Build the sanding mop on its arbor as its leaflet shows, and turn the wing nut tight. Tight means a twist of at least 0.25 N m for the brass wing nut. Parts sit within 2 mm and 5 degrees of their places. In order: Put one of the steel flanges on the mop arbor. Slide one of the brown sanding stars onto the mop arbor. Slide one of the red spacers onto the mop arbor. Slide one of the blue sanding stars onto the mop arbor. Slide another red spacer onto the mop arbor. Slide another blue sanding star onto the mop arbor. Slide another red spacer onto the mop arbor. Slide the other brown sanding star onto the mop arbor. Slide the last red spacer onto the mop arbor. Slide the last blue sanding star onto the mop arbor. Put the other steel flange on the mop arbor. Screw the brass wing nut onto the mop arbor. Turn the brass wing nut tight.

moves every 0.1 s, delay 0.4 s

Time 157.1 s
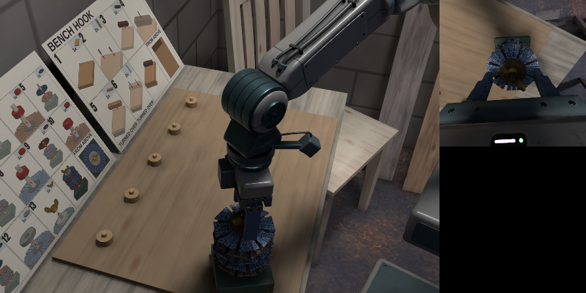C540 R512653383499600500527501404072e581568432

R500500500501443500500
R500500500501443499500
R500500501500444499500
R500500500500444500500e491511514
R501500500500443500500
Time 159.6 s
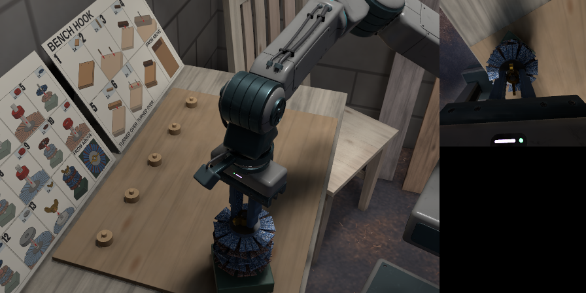C540 R512653383500600500423500564021e566589453

R501500500499546501500
R501500500500556501500
R501499500500557500500e507487493
R501499500499557500500
R501499500499557500500
R501499500500557500500
R501499499500557501500
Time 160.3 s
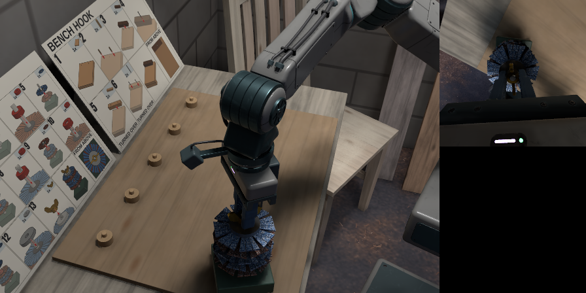C540 R512653383500600500477500597021e568585451

R501499499499556501500e508489491
R501499499499556501500
R501499499499557500500
R501499499499557500500
R501499499499557501500
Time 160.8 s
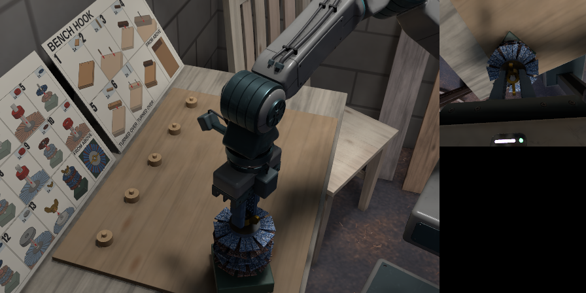C540 R512653383500600500573500569021e572578446

R501499500499557501500
R500499500499557501500e507492490
R500499500500557501500
R500499500500556501500
R500499500499556501500
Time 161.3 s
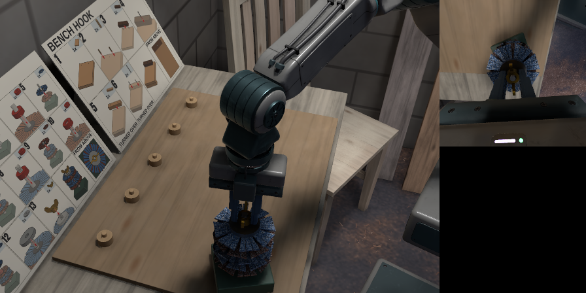C540 R512653383500600500596500471021e576573440

R500499500499557501500
R500499500499557501500
R500499500499557500500
R500498500499557500500
R500498500499557501500e506496490
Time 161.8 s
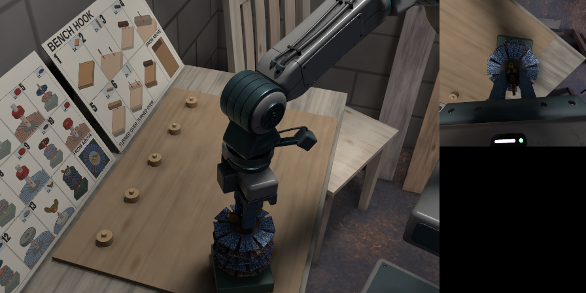C540 R512653383500600500524500403021e580569433

R500498501500557501500
R500498501499557501500
R500498501499557501500
R500498501500556501500
R500498501500556501500
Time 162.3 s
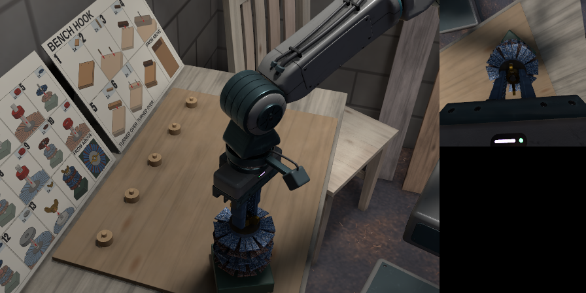C540 R512654382500600500427500431021e584566426

R501498501500557501500
R501498501500553501500
R501498501500534501500
hold
hold
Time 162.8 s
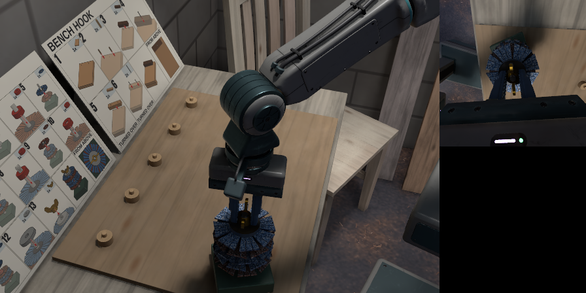C540 R512654382500600500404500528021e587565419

R501498501500500500500
hold
R501498501500499500540
R501498501500499500540
R501498501500499500540
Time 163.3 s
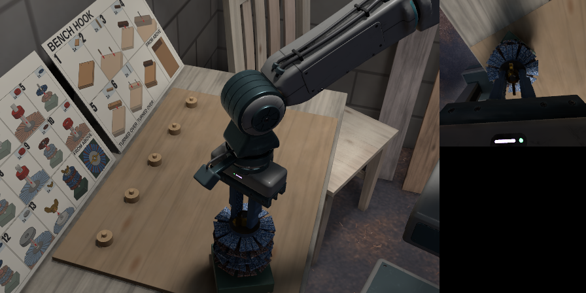C540 R512654382500600500423500564021e588565416

R500500500500499500521
hold
hold
R501500500500496500500
R501500500500477500500
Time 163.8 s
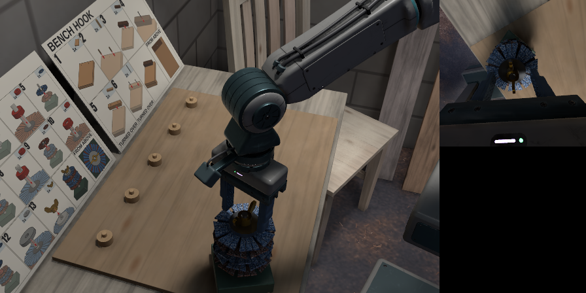C540 R512653383500600500423500564072e589564416

R500500500501456500500
R500500501501445500500e493501515
R500500500501443499500
R500500501500444499500
R500500500500444499500
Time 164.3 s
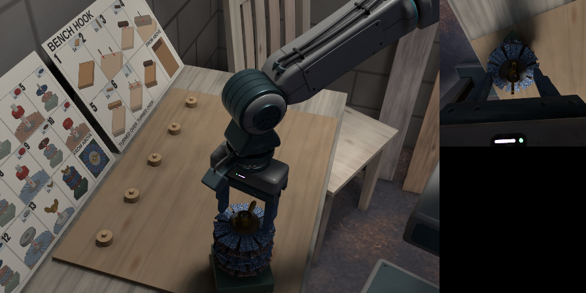C540 R512653383500600500411500545072e588564417

R501500500501443500500
R500500500501443500500
R500500500500443499500
R500500501500444499500
R500500501501444500500e493505515
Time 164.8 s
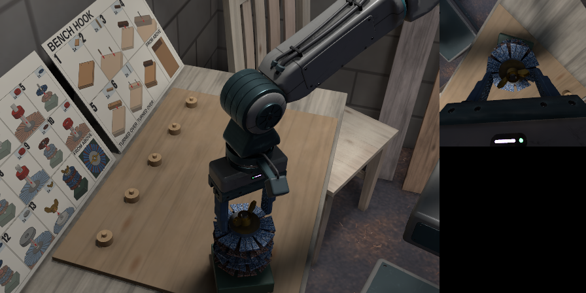C540 R512653383500600500416500445072e585565424

R501500500501443500500
R500500500501443499500
R500500500501443499500
R500500500500444500500
R501500500500444500500
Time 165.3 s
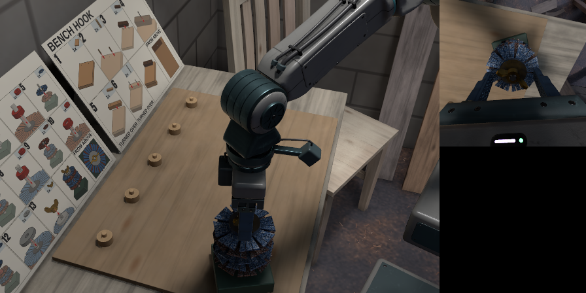C540 R512653383499600500506500400072e582567431

R501500500501443499500
R500500500501443499500e490511514
R499500500500444500500
R500501500500444500500
R501500499501443500500
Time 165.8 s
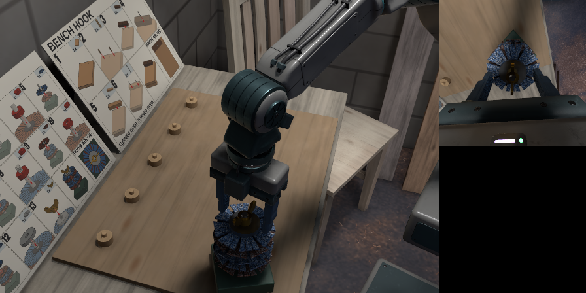C540 R512653383500600500589500455072e578571438

R500500500501443500500
R500500501501443499500e491514512
R500500501501443499500
R500500499500444500500
R500500499500444500500
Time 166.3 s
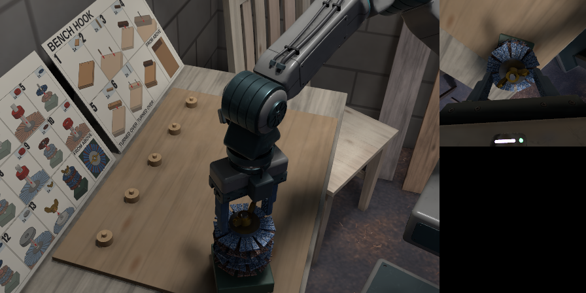C540 R512653382499600500584500555072e574576444

R501500500501443500500e491515510
R500501500501443500500
R500501500501444499500
R501500500501447499500
R500500500500466500500
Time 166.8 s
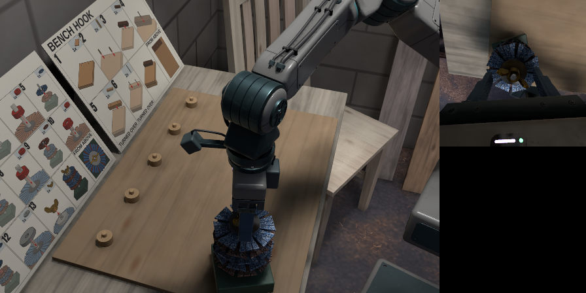C540 R512653383499600500494500600072e569582450

hold
hold
R500499500500500500460
R500499500500500500460
R501500500500500500460
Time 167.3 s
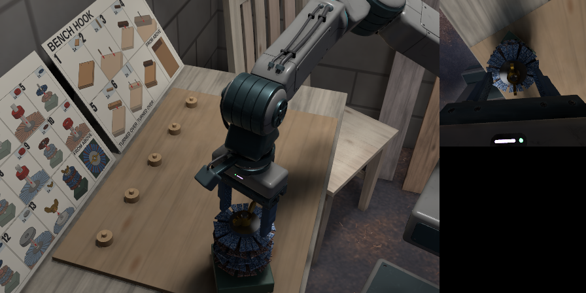C540 R512653383499600500423499564072e566589453

R501500500500501500466
hold
hold
hold
hold
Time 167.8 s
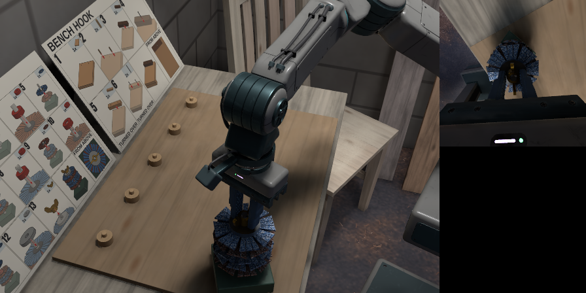C540 R512653383499600500423499564021e566589453

R501500500500523500500
R501500500499546500500e504492495
R501500500499556500500
R501500500499557500500
R501500500499558500500
R501500500499557500500e507487492
R501500499500557500500
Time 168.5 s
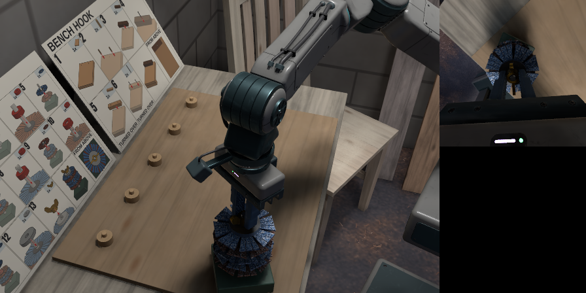C540 R512653383499600500447499585021e567587452

R501500499500557500500
R501500499499557501500
R501500500499557501500e508489491
R501500500499557501500
R501499500499557500500
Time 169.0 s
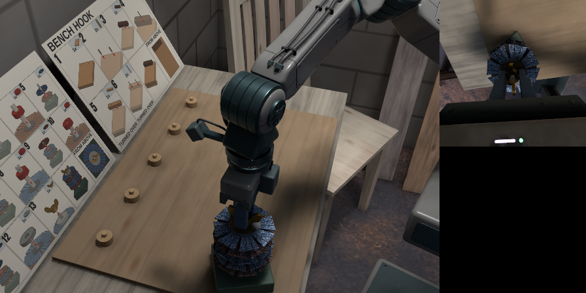C540 R512653383500600500547500588021e571580448

R501499500499557500500
R501499500500557501500
R500499500500556501500
R500499500499556501500e506493489
R500499500499557501500
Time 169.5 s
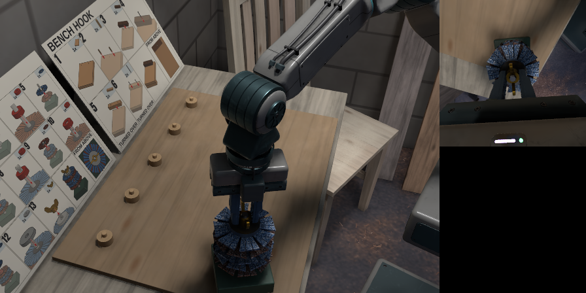C540 R512654383500600500600500503021e575574442

R500499500499557501500
R500499500499557500500
R500499500499557500500
R500499500500557501500
R500499500500557501500
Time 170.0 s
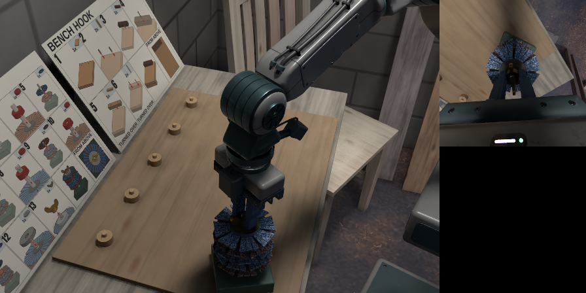C540 R512654383500600500552500415021e579569435

R500499500499557501500
R500499501499556501500e505496491
R500499501499556501500
R500498501499557501500
R500498501499557501500
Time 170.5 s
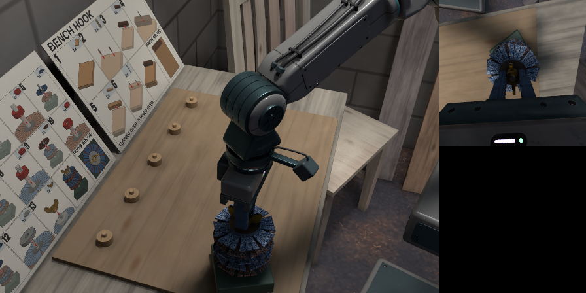C540 R512654383500600500452500412021e583566427

R500498501499557501500
R500498501500557501500
R501498501500553500500
R501498501500534500500
hold
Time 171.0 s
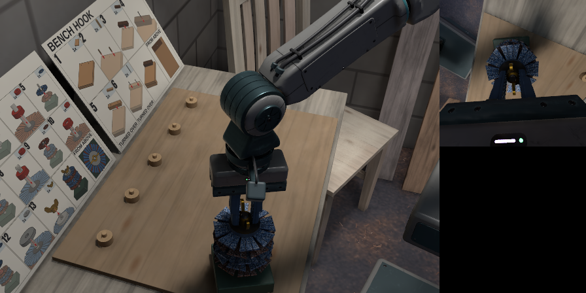C540 R512654382500600500400500497021e586565421

hold
hold
R501498501500500501540
R501498501500500501540
R501498501500499500540
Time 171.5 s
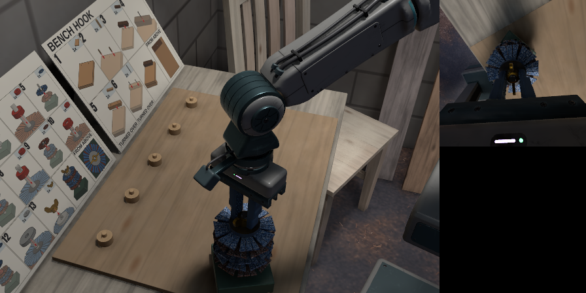C540 R512654382500600500423500564021e588565416

R500500500500499499515
hold
hold
R501500500500488500500
R500501500501467500500
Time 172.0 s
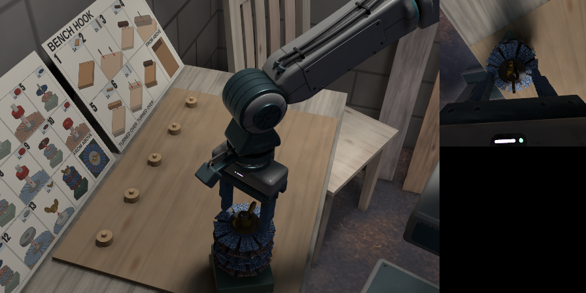C540 R512654383500600500423500564072e588564416

R500500501501452500500
R500500500500447500500
R500500500500447500500e494502515
R500500500501447500500
R500500500501447500500
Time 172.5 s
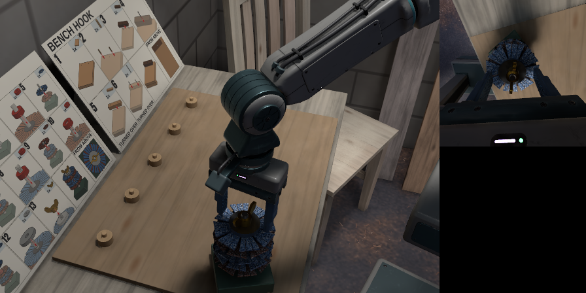C540 R512654383500600500407500537072e588565418

R501500500501446499500
R500500501501446499500
R500500500500447499500
R500500500500447499500
R500500500501447500500e492505515
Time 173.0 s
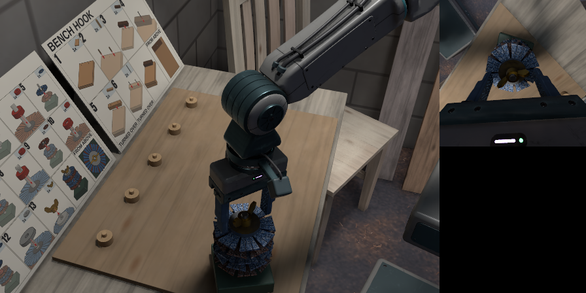C540 R512654383499600500418500443072e585565424

R500500500501447500500
R501500500500447499500
R501500500500446499500
R500500500501446500500
R500500500501459500500
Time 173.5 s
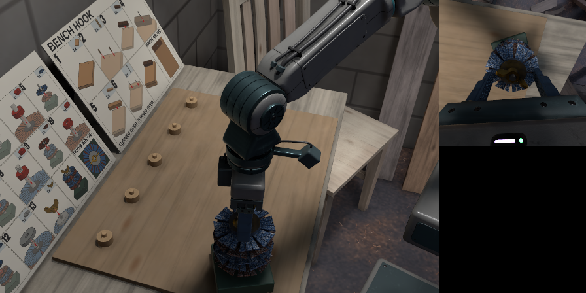C540 R512654383499600500502500400072e581568431

R500500500500480500500
hold
hold
R501500500500500500460
R501500500500500500460
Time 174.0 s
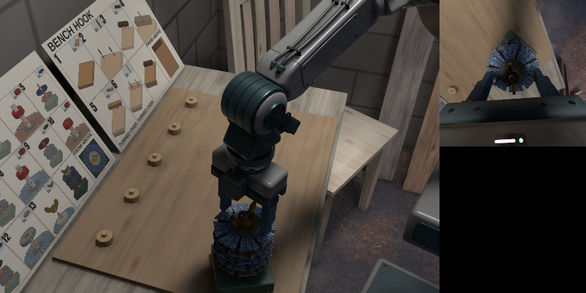C540 R512654383500600500577501436072e578570437

R500500500500500500460
R500500500500500500461
R500500500
hold
hold
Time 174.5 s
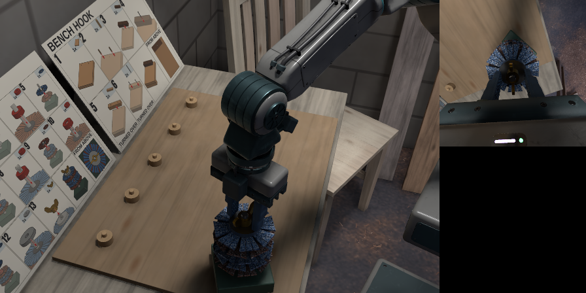C540 R512654383499600500578500438032e578570437

hold
R500500500500522500500
R500500500500543500500
R500500500499552500500
R500500500499553501500
R500500500500553501500e506495490
R500500500500552500500
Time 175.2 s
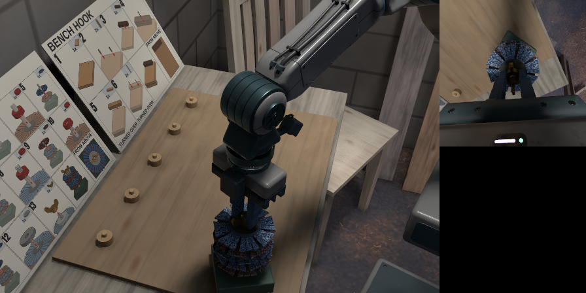C540 R512654383500600500563500423021e578570436

R500500500499552500500
R500499500499553501500
R500499501499553501500
R500499501499553501500
R500499501499553500500
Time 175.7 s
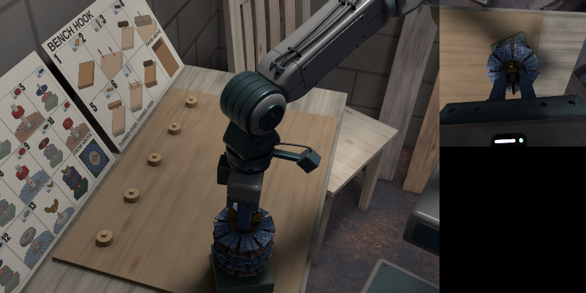C540 R512654383500600500472500404021e581567430

R500499501500549500500
R500499501500531501500
R500499500500512501500
hold
hold
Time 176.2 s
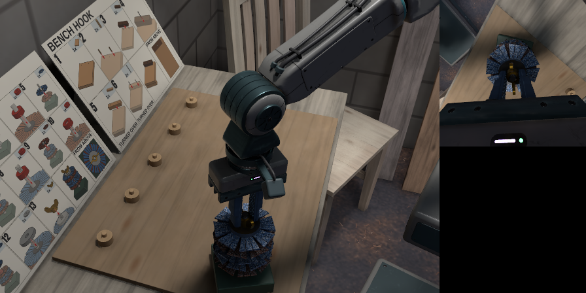C540 R512654382500600500405500468021e585565424

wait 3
R500498500
hold
hold
R500498500500522500500
R500498500499543500500
R500499500499552501500
R500499501500549501500
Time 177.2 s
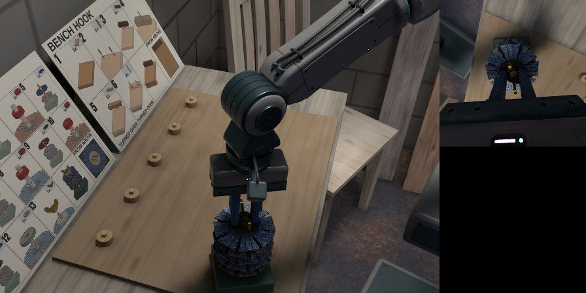C540 R512654383500600500401500486022e586565422

R500499501500531500500e502500496
R500499500500513500500
hold
hold
R500499500500501501540
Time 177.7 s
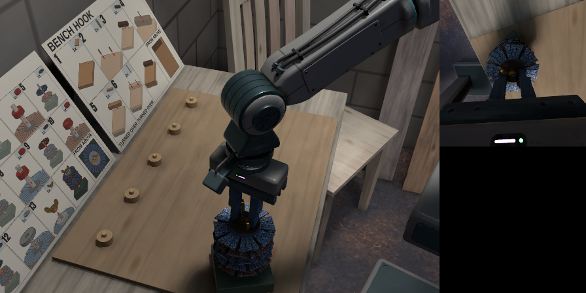C540 R512654383500600500416500555022e588564417

R500499500500501501540
R500499500500501500540
R501500500500501500518
hold
R501500501500500500500
